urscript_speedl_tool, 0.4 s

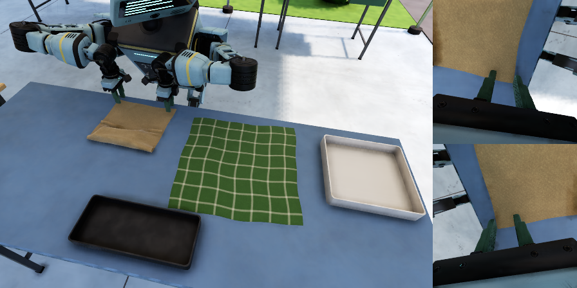R -416 717 874, 0 100 0, -23 0 -97, 32. L -185 718 825, 0 100 0, 22 0 98, 32. Base. Camera 750, 2 76 65, 100 -3 0

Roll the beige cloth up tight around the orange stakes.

speedl(in_tool([-0.005, 0.008, 0.042, 0.00, 0.00, 0.00]), a=5) # right
rq_move(180) # right
speedl(in_tool([0.004, -0.007, 0.042, 0.00, 0.00, 0.00]), a=5) # left
rq_move(180) # left
set_base([0.000, 0.000, 0.000])
